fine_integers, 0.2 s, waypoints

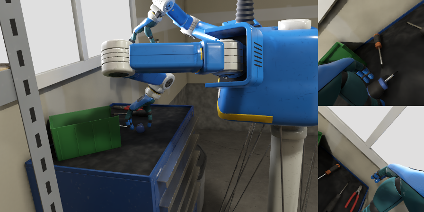R 498 -111 319, 0 0 -100, 100 0 0, 96, tips 15 -12 123, 21 106 124, 4 106 125. L 455 92 30, 0 0 -100, -92 -40 0, 55, tips 15 -12 125, 21 -82 125, 4 -82 125. Camera -4 1090 461, 33 -89 -31, -94 -33 -7
49796,-11072,31903,-22211,-22210,28,9600,1501,-1199,12308,2122,10561,12426,403,10631,12534,45500,9162,2983,26247,-17209,15,5530,1497,-1186,12452,2102,-8225,12538,422,-8207,12516

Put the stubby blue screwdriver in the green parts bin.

49776,-11205,31870,-22211,-22218,19,9600,1500,-1198,12309,2123,10560,12426,403,10630,12534,45476,9044,2346,26230,-17374,-17,5543,1508,-1153,12454,2099,-8245,12539,421,-8185,12540
